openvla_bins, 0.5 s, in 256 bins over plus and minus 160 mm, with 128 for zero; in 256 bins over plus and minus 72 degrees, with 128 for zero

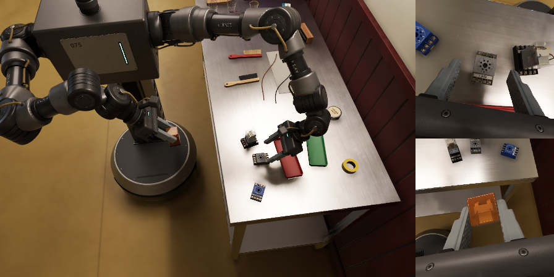R -113 -14 915, 68 40 62, 17 74 -65, 34. L 221 43 1062, -57 46 68, -7 -85 52, 65. Camera 1866, -4 -52 -85

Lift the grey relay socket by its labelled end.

128 128 128 128 128 128 0 126 145 163 128 128 128 137
